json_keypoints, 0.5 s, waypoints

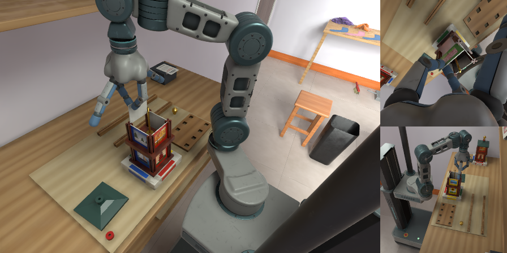R 425 89 290, 0 0 -100, -100 -7 0, 0, tips 0 -9 157, 129 0 133, 0 8 157, -126 0 136. Base. Camera 31 381 655, 40 -61 -68, -80 -60 8
{"arm": {"points": [424.7, 89.0, 409.8, 435.0, 89.4, 289.9, 415.1, 88.1, 289.8], "thumb": [0.0, -8.8, 156.8], "index": [129.3, 0.0, 132.7], "middle": [0.0, 7.6, 156.8], "ring": [-126.0, 0.0, 135.8]}, "base": [0.0, 0.0, 0.000]}

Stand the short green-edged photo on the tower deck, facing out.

{"arm": {"points": [424.9, 89.2, 360.9, 435.2, 89.7, 241.0, 415.3, 88.4, 240.9], "thumb": [0.0, -3.2, 153.9], "index": [129.0, 0.0, 133.2], "middle": [0.0, -1.1, 151.9], "ring": [-125.9, 0.0, 135.9]}}
